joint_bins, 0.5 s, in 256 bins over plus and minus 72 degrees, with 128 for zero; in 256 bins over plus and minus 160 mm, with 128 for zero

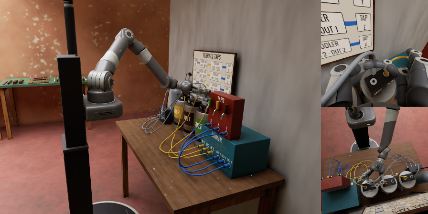R joints -53 49 -45 114 78 -45 96, 756 -9 371, 82 -55 -18, -56 -83 -3, 0, tips 0 -11 157, 30 94 176, 0 7 160, -30 95 176. Torso joints 848. Base. Camera -150 -1258 696, 40 87 -28, 91 -41 2

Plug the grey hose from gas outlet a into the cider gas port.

128 129 128 128 128 128 128 0 128 121 134 128 127 129 128 138 138 128 126 129 128 128 128 128
